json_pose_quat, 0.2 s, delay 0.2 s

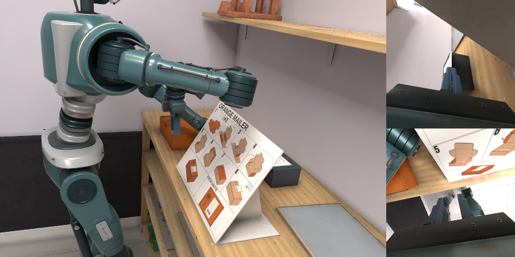R 294 -92 984, 8 5 -100, -22 -97 -7, 33. L 546 -234 903, 40 -90 -18, -8 15 -98, 0. Base. Camera -179 -1024 1408, 47 80 -37, 88 -48 8
{"right": {"position": [0.294, -0.092, 0.984], "rotation": [0.030, -0.993, 0.110, -0.037], "gripper": 0.033}, "left": {"position": [0.546, -0.234, 0.903], "rotation": [0.128, -0.164, 0.749, -0.629], "gripper": 0.000}, "base": [0.000, 0.000, 0.000]}

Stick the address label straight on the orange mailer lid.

{"right": {"position": [0.294, -0.092, 0.983]}, "left": {"position": [0.541, -0.231, 0.916], "rotation": [0.129, -0.165, 0.748, -0.629]}}
